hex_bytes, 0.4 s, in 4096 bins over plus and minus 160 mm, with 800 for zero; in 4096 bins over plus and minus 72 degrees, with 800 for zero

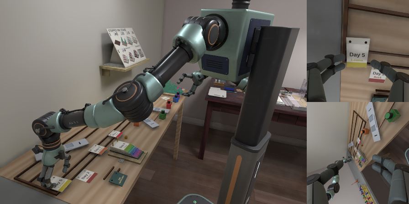R 186 364 1098, -80 50 -32, 50 86 9, 67, tips 0 -43 142, 12 41 143, -12 41 143. L -334 576 582, 1 100 1, 26 -1 96, 56, tips 0 37 135, 12 -36 136, -12 -36 136. Base. Camera 615, 2 39 92, 100 -5 0

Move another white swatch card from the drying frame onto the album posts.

7FC8007FE8008008007838008008008008008008008008008047FC8068008008008D4800800800800800800800800800800800800
